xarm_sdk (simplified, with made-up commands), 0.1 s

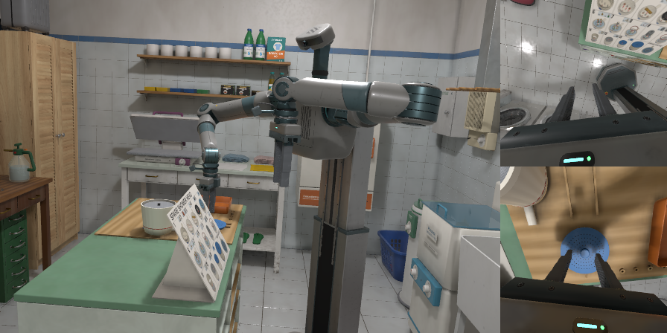R 371 -327 78, 0 0 -100, -71 -70 0, 57. L 438 388 383, 1 0 -100, -18 -98 0, 44. Base. Camera 1065 1411 640, -45 -87 -18, -89 45 5
right.set_servo_cartesian([370.8, -326.8, 77.5, -179.9, -0.2, -45.5])
right.set_gripper_position(375)
left.set_servo_cartesian([438.4, 388.4, 383.3, 179.8, -0.4, -10.1])
left.set_gripper_position(293)
base.move(0.0, 0.0, 0.0)

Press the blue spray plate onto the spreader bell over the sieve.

right.set_servo_cartesian([361.8, -327.1, 62.9, -180.0, -0.1, -44.7])
left.set_servo_cartesian([438.6, 388.4, 383.4, 179.8, -0.4, -10.1])
base.move(0.0, -0.2, 0.0)
